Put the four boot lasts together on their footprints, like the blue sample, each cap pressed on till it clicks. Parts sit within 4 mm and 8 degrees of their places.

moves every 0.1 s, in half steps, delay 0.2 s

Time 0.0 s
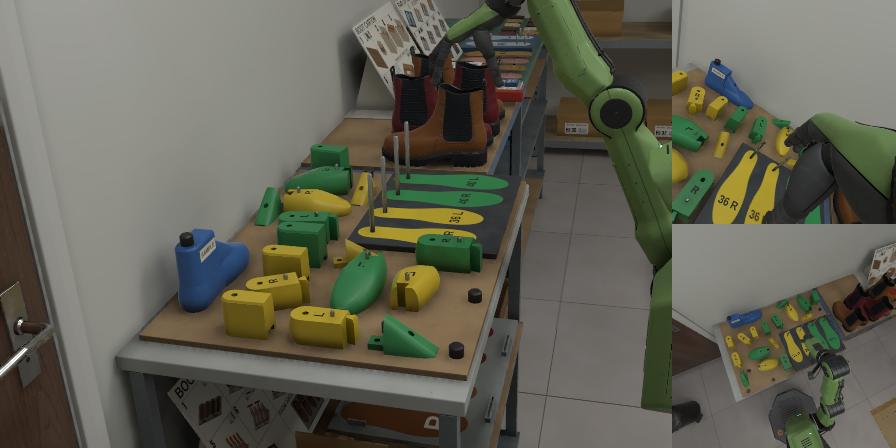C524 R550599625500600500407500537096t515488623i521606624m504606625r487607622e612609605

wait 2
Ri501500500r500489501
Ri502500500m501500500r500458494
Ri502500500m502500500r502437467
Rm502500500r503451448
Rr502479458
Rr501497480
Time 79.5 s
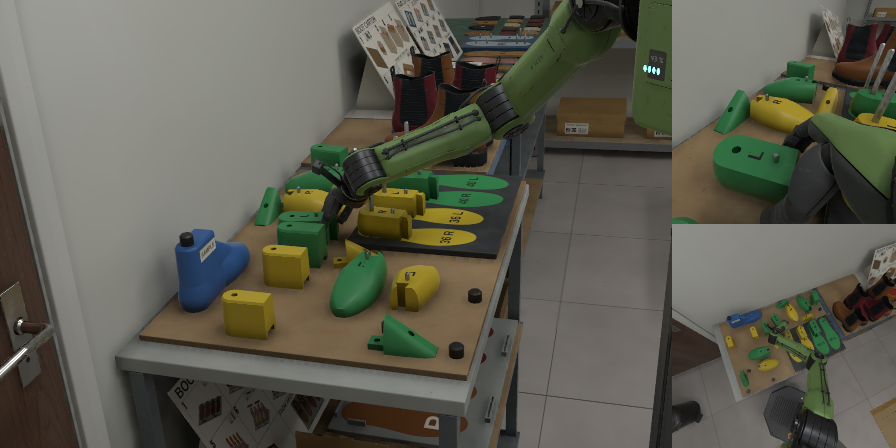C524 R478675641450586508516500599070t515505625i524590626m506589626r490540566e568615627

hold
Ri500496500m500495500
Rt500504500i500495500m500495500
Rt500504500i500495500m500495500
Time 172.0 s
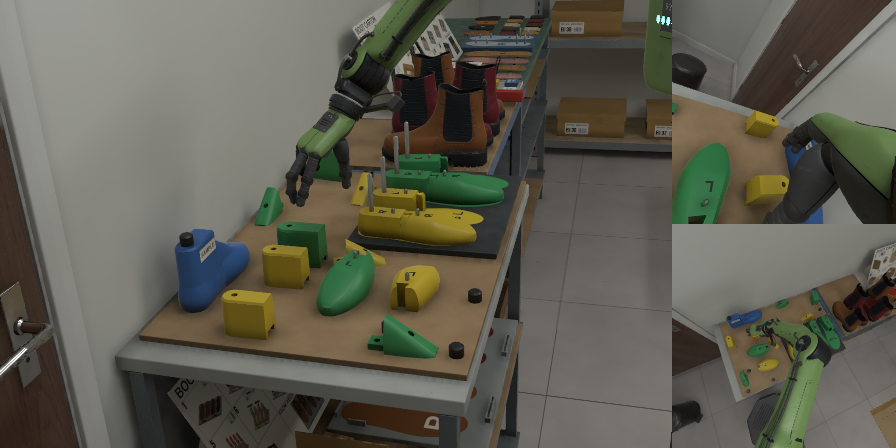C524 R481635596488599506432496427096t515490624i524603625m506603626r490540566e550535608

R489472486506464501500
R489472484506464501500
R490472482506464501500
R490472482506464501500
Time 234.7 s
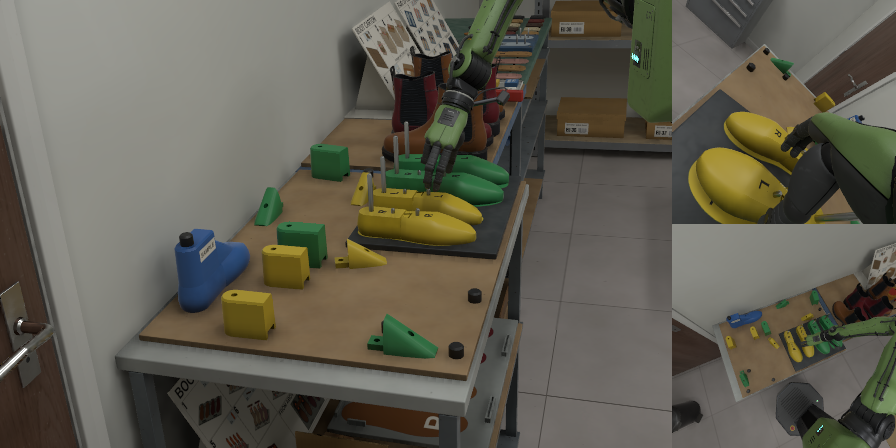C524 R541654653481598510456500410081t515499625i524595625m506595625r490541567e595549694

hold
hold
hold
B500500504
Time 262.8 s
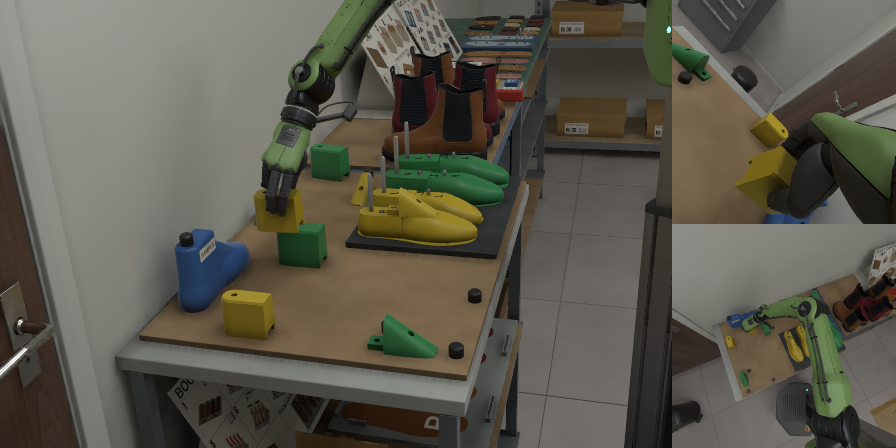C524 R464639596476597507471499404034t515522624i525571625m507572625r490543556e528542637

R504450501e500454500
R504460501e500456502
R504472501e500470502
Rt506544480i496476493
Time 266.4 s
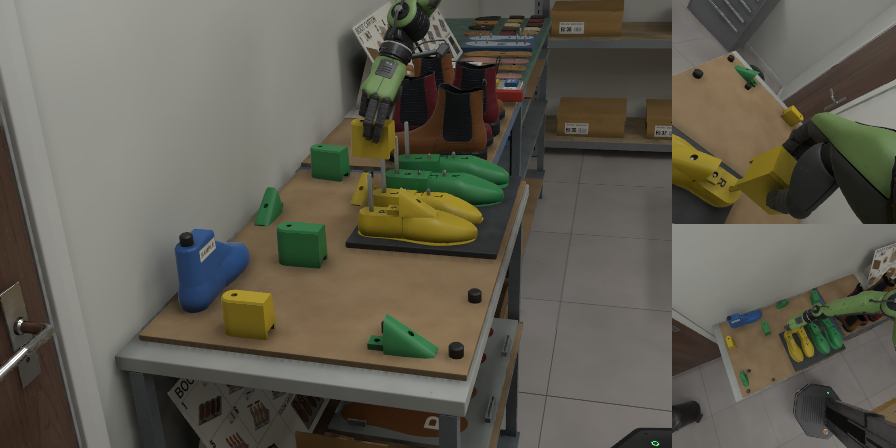C524 R509625639474596510466501406034t516522624i523572625m507572625r490543556e572526681

R503498495
hold
hold
R502500500500498500500t503544480i498476492
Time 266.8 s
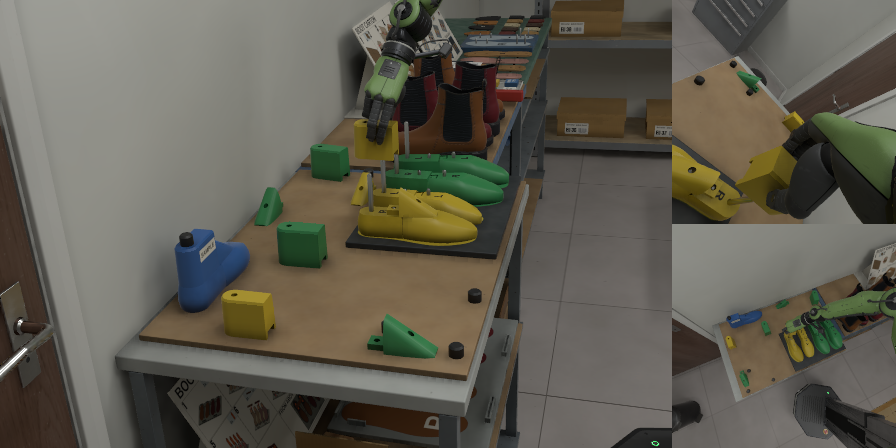C524 R510625637474596509467500406034t516522624i523572625m507572625r490543556e571525681

R504502501500496500500
hold
hold
hold
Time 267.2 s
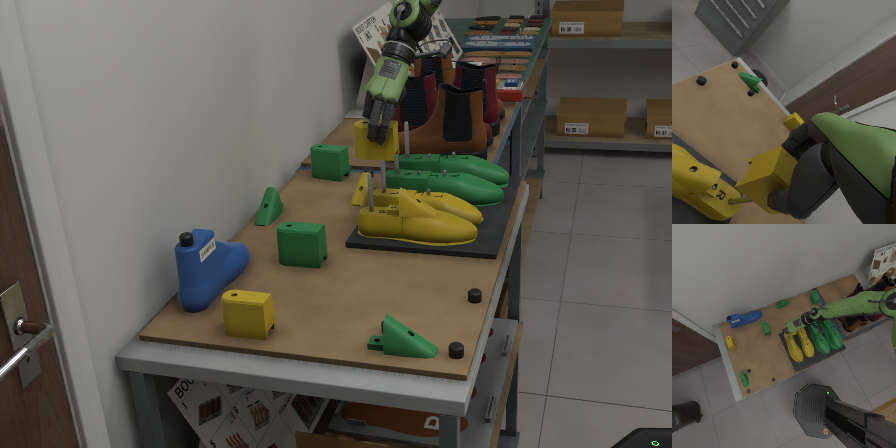C524 R510625637474596509469500405034t515522624i525571625m507572625r490543556e572526681

hold
R502502498498504502500
R504502497497510505500
R502502498
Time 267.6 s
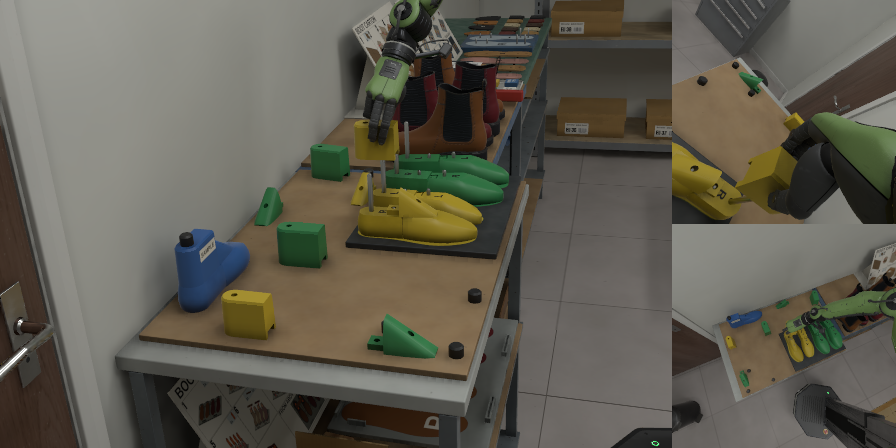C524 R510626637474596509468500405034t514522624i525571625m507572625r490543556e572526681

hold
hold
hold
R502504498t506544480
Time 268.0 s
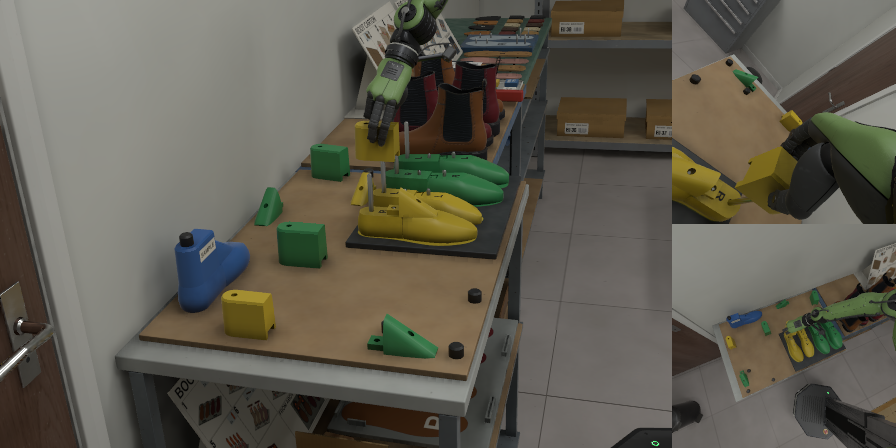C524 R510626637473596509464498407034t514522624i525571625m507572625r490543556e573527683

R502516500e500518498
R502534500e500532500
R500546500e500544498
R498548498e500546498
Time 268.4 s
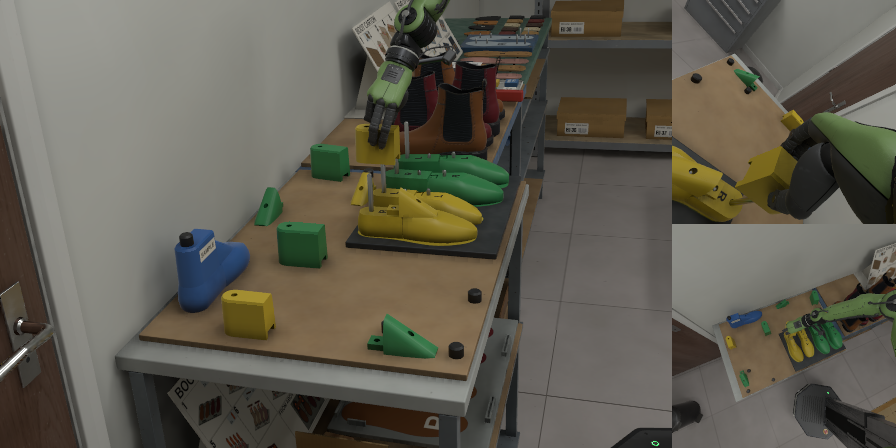C524 R511629637473596509464498407034t515522624i525571625m507572625r490543556e573531683

R498540498e500542498
R500526498e500528498
hold
hold
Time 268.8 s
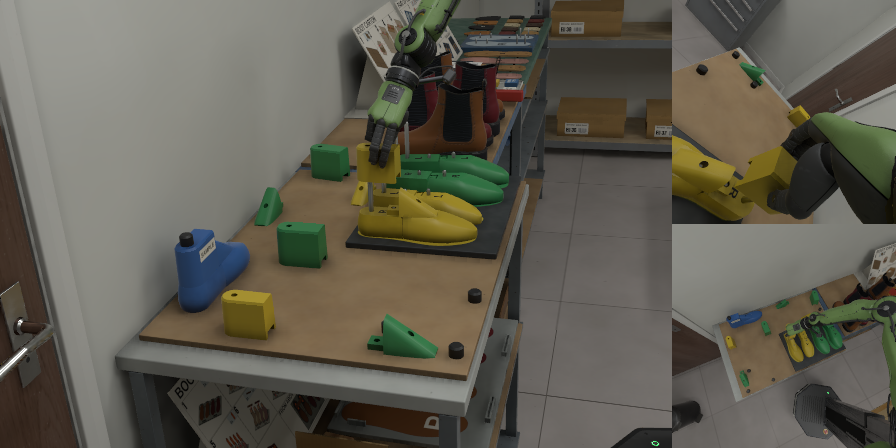C524 R510638637473596509464499407034t515522624i525571625m507572625r490543556e573539683

hold
hold
Rt506544480
R500506500e500510500
R500522498e500526500
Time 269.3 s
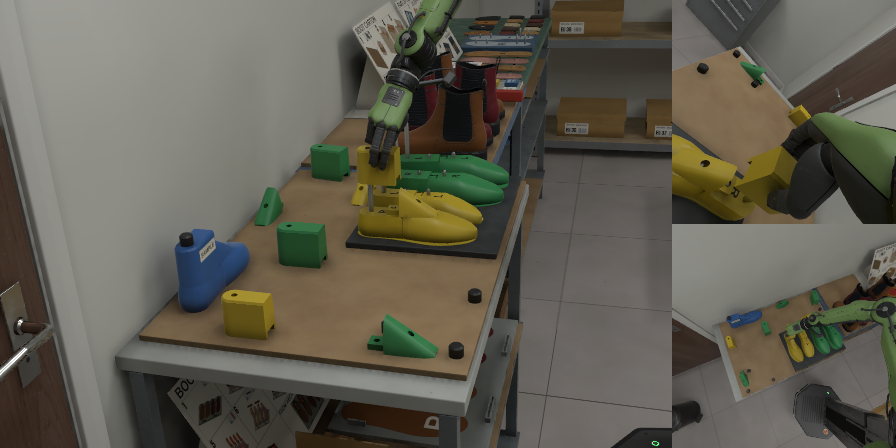C524 R510638637473596509464499407034t515522624i525571625m507572625r490543556e573539682

R500540498e500540500
R500552498e500546500
R500552498e500548500
R500546498e500546500
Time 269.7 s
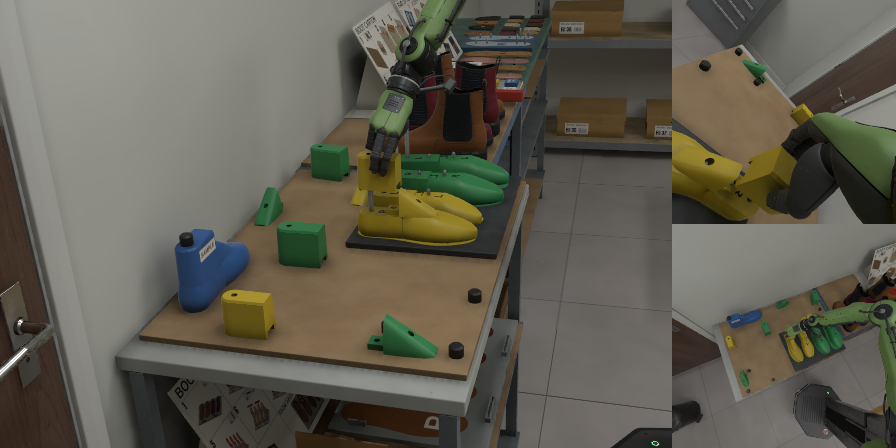C524 R511644637473596509464499407034t516522624i525571625m507572625r490543556e573547683

R498534498e500538498
hold
hold
Rt506545479
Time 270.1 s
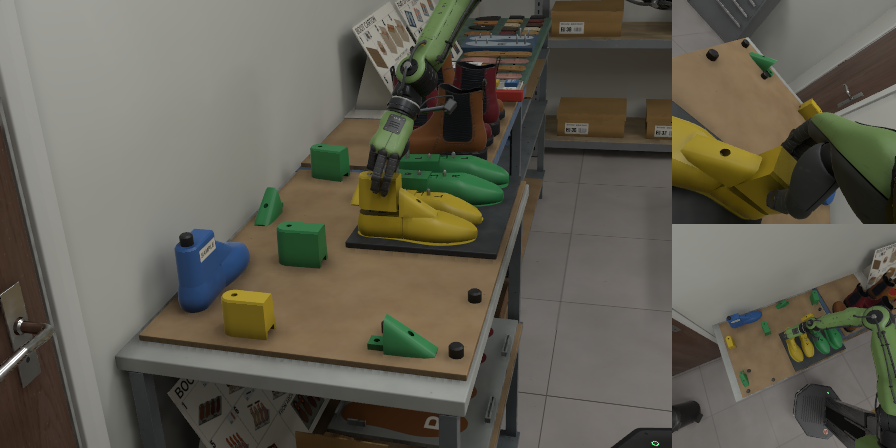C524 R510652637473596509464498407034t516521624i525570625m507571625r490543556e572554682

R500504500
hold
hold
R502504502500496500500
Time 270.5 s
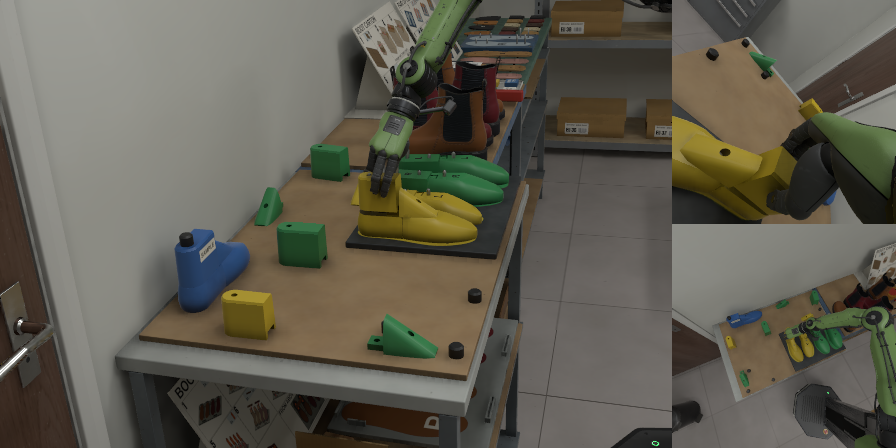C524 R510652637473596509464499407034t516522624i525571625m507571625r490543556e572554682

R503504504502492502500
hold
hold
R500504500500504498500
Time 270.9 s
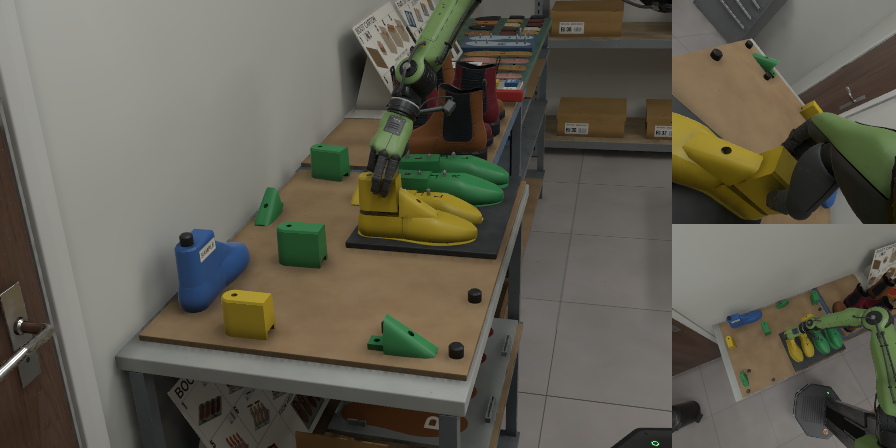C524 R510652637472595509468499405034t516522624i525571625m507571625r490543556e572554682

R500504498498510498500
R500504498498514500500
R500504498498512500500
R500504498498508500500
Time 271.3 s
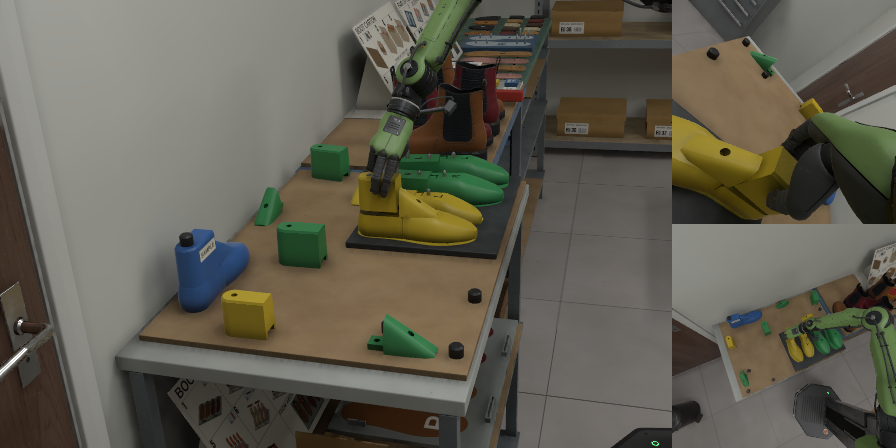C524 R510652637473596510462499407034t515522624i525571625m507571625r490543556e572553682

hold
hold
R500504502500494500500t509546480i496478493
R501504504502486500500
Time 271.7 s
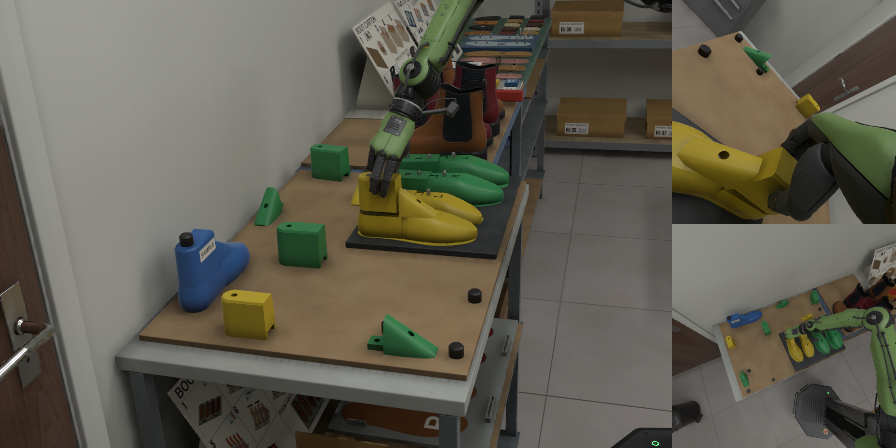C524 R510652637473596510459498409034t514521624i525570625m507571625r490543556e572554682

R501504506502482502500
R503504507502482502500
hold
R503504504500496500500
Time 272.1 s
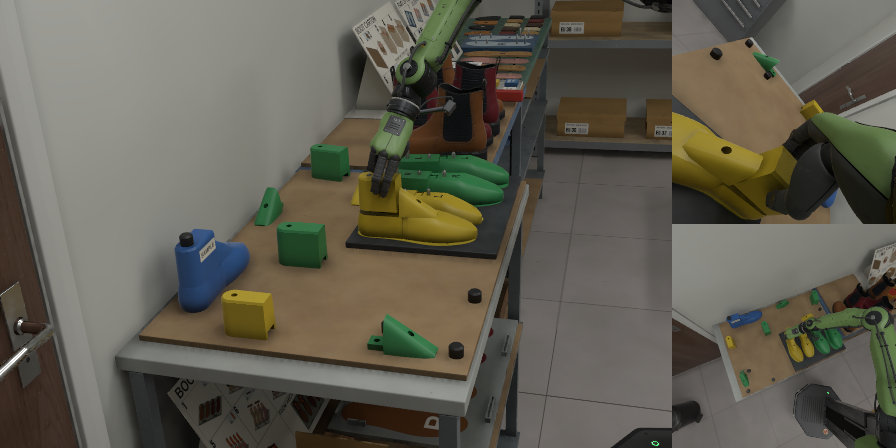C524 R510652637471595509470500405034t517522624i523571625m507571625r490543556e572554682

hold
R503506504t504545480i498476492
hold
R502506500498510500500
R500506498498518500500
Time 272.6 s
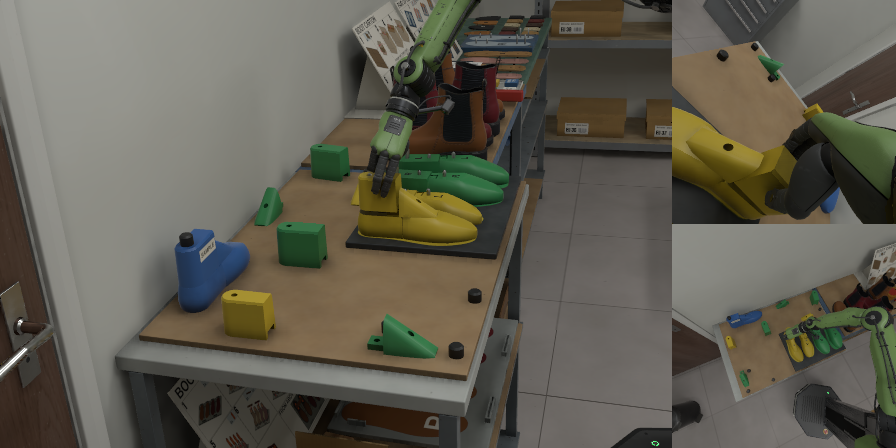C524 R510652637471595509471500404034t518522624i524572625m507571625r490543556e572553682

R499506496498522500500
R497506496498522498500
R498504498498516498500
hold
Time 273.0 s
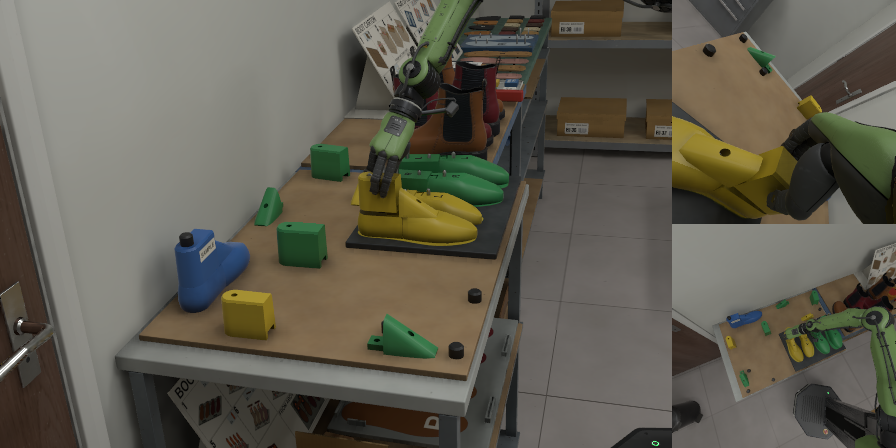C524 R510653637473595512458499409034t514522624i525570625m507571625r490543556e572553681

R498504500i497479494
hold
R498504500498500502500
R498504502500494502500
R499504504500488500500t510546479i496479493
